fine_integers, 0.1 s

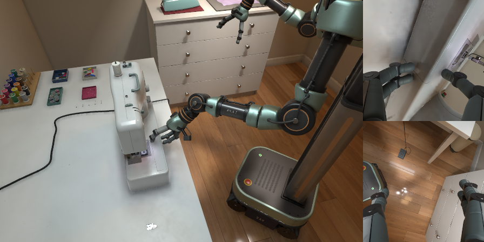R 530 -250 944, 33 28 -90, 91 -34 23, 126, tips 0 -75 146, 12 74 147, -12 74 147. L 495 489 807, 51 45 -73, 24 74 62, 48, tips 0 40 137, 12 -23 135, -12 -26 135. Camera 100 972 1540, 36 -60 -71, -86 -52 0
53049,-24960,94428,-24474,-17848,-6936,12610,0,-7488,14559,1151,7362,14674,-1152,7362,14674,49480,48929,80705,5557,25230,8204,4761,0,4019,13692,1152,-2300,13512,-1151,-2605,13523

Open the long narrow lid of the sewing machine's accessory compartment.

53179,-24867,94389,-24486,-17857,-6901,12610,0,-7487,14560,1151,7360,14675,-1152,7360,14675,49253,49054,79456,5393,25646,7888,3280,0,1490,13004,1151,-2037,13434,-1151,-2035,13463
